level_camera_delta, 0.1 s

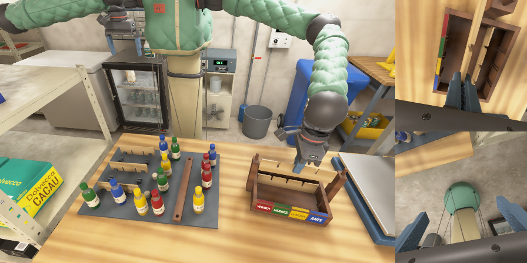R -309 244 856, 0 100 0, -98 0 18, 110. L 298 452 385, 0 100 0, 25 0 97, 3. Base. Camera 643, 0 62 78, 100 1 0

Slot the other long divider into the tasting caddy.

R500500499500500500500 L515525501500501500497 B500500500
